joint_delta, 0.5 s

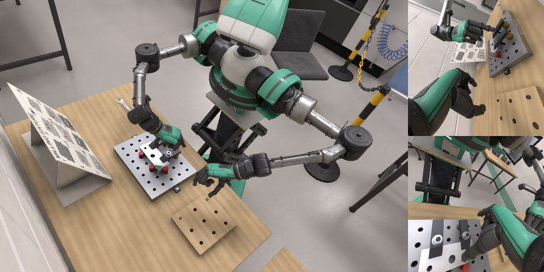R joints 92 13 -86 71 124 -92 -87, 427 48 133, -3 -1 -100, -83 56 2, 71, tips 15 -12 123, 15 104 124, 7 44 74, -10 41 66, -22 39 59. L joints 76 99 -80 129 104 -24 -58, 452 278 150, 57 2 -82, -35 91 -22, 32, tips 15 -14 124, 15 -79 125, 6 -44 74, -10 -40 66, -21 -39 60. Torso joints 273. Base. Camera 850 564 970, -51 -43 -75, -75 64 14

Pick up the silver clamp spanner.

R477622492583494438387475t500519496i500486501m500500500r500500500l500500499 L500500499500502500497499t500499500i500500500m500500500r500500500l500500500 B500500500
